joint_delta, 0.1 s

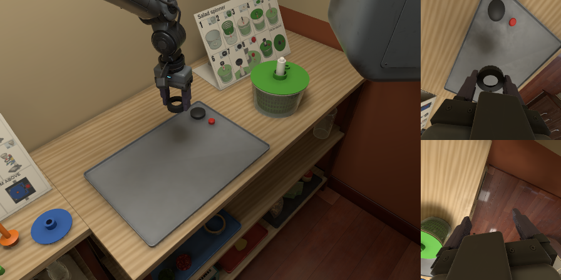R joints 21 -1 6 88 -10 -108 17, 540 -262 1102, 0 0 -100, -22 -98 0, 94. L joints 51 92 -90 118 -54 -16 88, 257 468 1071, 0 0 -100, -40 -92 0, 57. Torso joints 773. Base. Camera -506 352 1693, 70 2 -72, 0 -100 -2

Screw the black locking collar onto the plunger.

R500500501500500500500500 L522422537519418476617491 B500500500
